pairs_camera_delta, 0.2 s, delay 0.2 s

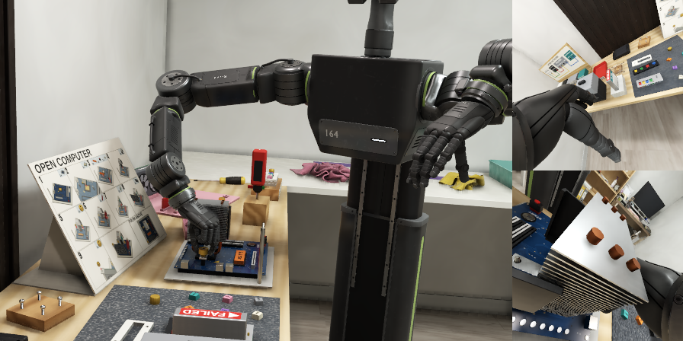R -120 183 1320, -6 98 19, 95 12 -28, 12, tips 14 22 105, 13 55 105, 6 38 59, -8 35 52, -18 34 46. L 272 10 848, -7 98 20, 89 -3 45, 81, tips 13 10 103, 18 -89 104, 3 -90 105, -11 -90 102, -24 -88 86. Base. Camera 513, 6 -98 -20

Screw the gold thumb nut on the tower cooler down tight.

R: position x=+0 y=+0 z=+0 grip=-2 thumb thumb_x=-14 thumb_y=+3 thumb_z=+0 index index_x=+12 index_y=-2 index_z=+0 middle middle_x=+0 middle_y=+0 middle_z=+0 ring ring_x=+0 ring_y=+0 ring_z=-1 little little_x=+0 little_y=+0 little_z=+0 | L: position x=+0 y=+0 z=+0 | base forward=+0 left=+0 turn_left=+0.0
